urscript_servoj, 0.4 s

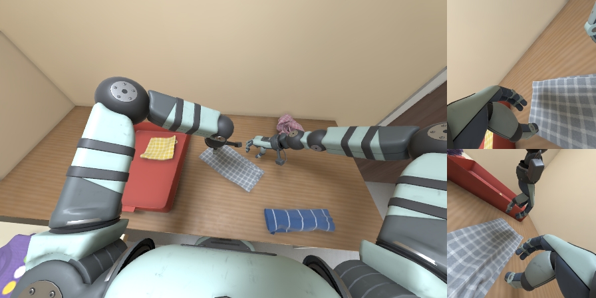R joints 114 36 32 102 -5 -12 -75, 505 -93 78, -3 24 -97, 52 83 19, 34, tips 13 16 105, 20 62 105, 5 63 105, -8 34 56. L joints 113 6 56 102 71 14 18, 509 85 88, -8 8 -99, -96 -29 5, 34, tips 13 -16 105, 20 -63 105, 5 -63 105, -8 -34 56. Torso joints 716. Base. Head 5 55. Camera 127 6 638, 57 5 -82, 9 -100 0
servoj([1.9879, 0.6268, 0.5671, 1.7884, -0.0857, -0.2026, -1.3021]) # right
rq_move(147) # right
set_thumb([0.013, 0.016, 0.105]) # right
set_index([0.020, 0.062, 0.105]) # right
set_middle([0.005, 0.063, 0.105]) # right
set_ring([-0.008, 0.034, 0.056]) # right
servoj([1.9772, 0.1108, 0.9771, 1.7744, 1.2457, 0.2430, 0.3129]) # left
rq_move(146) # left
set_thumb([0.013, -0.016, 0.105]) # left
set_index([0.020, -0.063, 0.105]) # left
set_middle([0.005, -0.063, 0.105]) # left
set_ring([-0.008, -0.034, 0.056]) # left
set_torso([0.716])
set_base([0.000, 0.000, 0.0000])
set_head([0.0878, 0.9607])

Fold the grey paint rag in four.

servoj([1.9542, 0.4611, 0.6084, 1.6818, -0.0122, -0.2213, -1.2311]) # right
rq_move(146) # right
servoj([2.0119, -0.0549, 0.9044, 1.8754, 1.2636, 0.2028, 0.8385]) # left
set_base([0.000, 0.000, -0.0004])
